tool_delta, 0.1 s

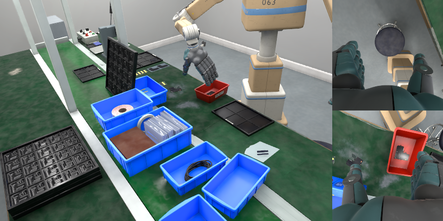R 124 675 1393, 13 98 12, 78 -2 -63, 156, tips 0 -96 181, 43 93 184, 14 93 184, -14 93 184, -43 93 184. L 776 659 986, 0 100 0, -99 0 11, 156, tips 0 97 180, 43 -93 183, 14 -93 183, -14 -93 183, -43 -93 183. Camera 1617, -5 54 84, 100 9 0

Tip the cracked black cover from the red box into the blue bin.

R497520515500499507500t500500500i500500500m500500500r500500500l500500500 L500500500500500500500
